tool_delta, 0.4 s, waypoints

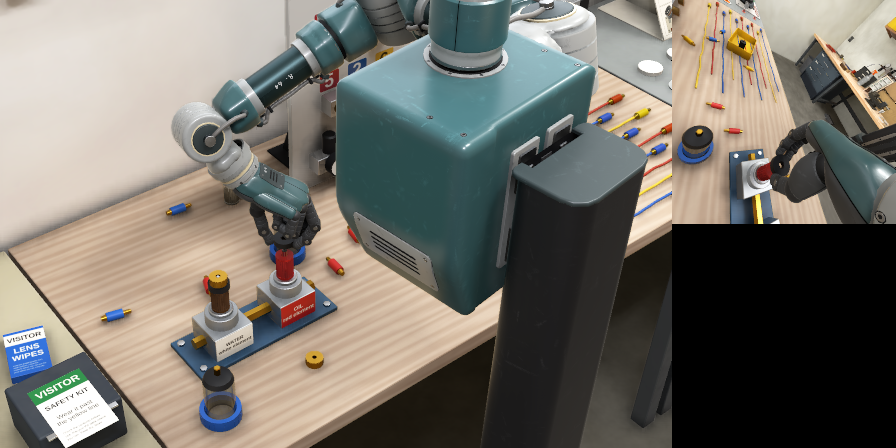R -70 987 1184, 1 100 0, 100 -1 0, 25, tips 15 26 124, 24 65 125, 7 66 125, -10 43 56, -22 42 51. Base. Camera 1136, 0 63 78, 100 -1 0

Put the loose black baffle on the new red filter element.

R498498516500500500485t501510498i500495499m500495498r500500500l500500500 B500500500
